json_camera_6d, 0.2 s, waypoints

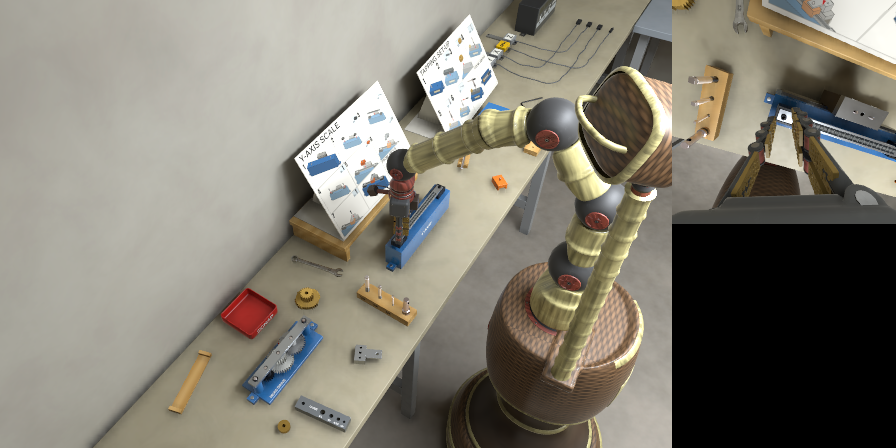R 186 29 1758, 6 65 75, 23 -74 63, 26. Base. Camera 1472, -7 -66 -75
{"arm": {"position": [0.186, 0.029, 1.758], "rotation": [-0.971, -0.138, 0.196, 0.232, -0.744, 0.626], "gripper": 0.026}, "base": [0.000, 0.000, 0.000]}

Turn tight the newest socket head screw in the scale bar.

{"arm": {"position": [0.186, 0.027, 1.759], "rotation": [-0.995, 0.098, -0.008, -0.079, -0.749, 0.657], "gripper": 0.025}, "base": [0.000, -0.001, 0.000]}
